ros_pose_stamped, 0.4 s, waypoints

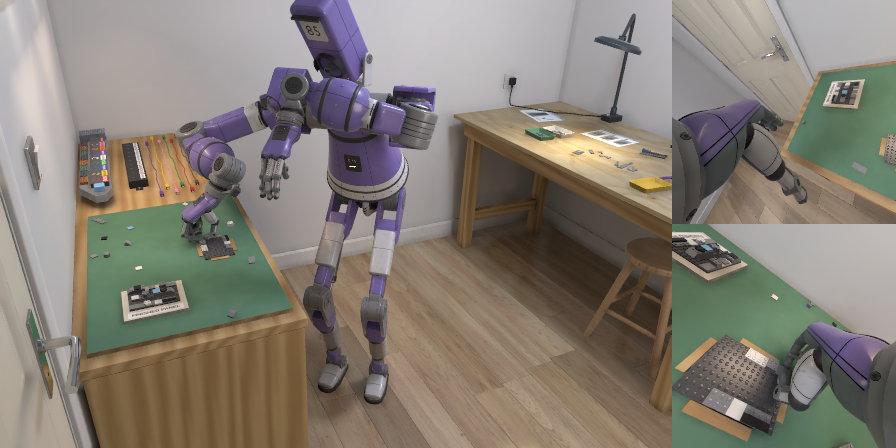R 468 -307 13, 0 4 -100, 63 -78 -3, 4, tips 18 33 107, 19 59 107, 6 45 63, -10 43 56. L 532 -38 250, 0 0 -100, -100 0 0, 96, tips 15 12 123, 21 -106 124, 4 -106 125, -13 -107 122. Base. Camera 1640 487 766, -84 -29 -46, -32 95 0
right_pose: {position: {x: 0.4676, y: -0.3071, z: 0.0129}, orientation: {x: -0.943, y: -0.333, z: -0.008, w: 0.017}}
right_gripper: {position: 0.0043}
right_thumb: {thumb_x: 0.0178, thumb_y: 0.0327, thumb_z: 0.1066}
right_index: {index_x: 0.0185, index_y: 0.0592, index_z: 0.1073}
right_middle: {middle_x: 0.0064, middle_y: 0.0448, middle_z: 0.0631}
right_ring: {ring_x: -0.0098, ring_y: 0.0425, ring_z: 0.0562}
left_pose: {position: {x: 0.5321, y: -0.0385, z: 0.2500}, orientation: {x: 0.707, y: -0.707, z: 0.000, w: 0.000}}
left_gripper: {position: 0.0960}
left_thumb: {thumb_x: 0.0151, thumb_y: 0.0120, thumb_z: 0.1231}
left_index: {index_x: 0.0211, index_y: -0.1057, index_z: 0.1242}
left_middle: {middle_x: 0.0040, middle_y: -0.1063, middle_z: 0.1253}
left_ring: {ring_x: -0.0125, ring_y: -0.1069, ring_z: 0.1216}
base: {forward: 0.0000, left: 0.0000, turn_left: 0.000}

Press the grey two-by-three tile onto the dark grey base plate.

right_pose: {position: {x: 0.4662, y: -0.3063, z: 0.0116}, orientation: {x: -0.943, y: -0.333, z: -0.008, w: 0.017}}
right_gripper: {position: 0.0000}
right_thumb: {thumb_x: 0.0176, thumb_y: 0.0338, thumb_z: 0.1060}
right_index: {index_x: 0.0183, index_y: 0.0583, index_z: 0.1069}
right_middle: {middle_x: 0.0064, middle_y: 0.0448, middle_z: 0.0641}
right_ring: {ring_x: -0.0098, ring_y: 0.0426, ring_z: 0.0562}
left_pose: {position: {x: 0.5322, y: -0.0387, z: 0.2500}, orientation: {x: 0.707, y: -0.707, z: 0.000, w: 0.000}}
base: {forward: 0.0002, left: 0.0000, turn_left: 0.000}
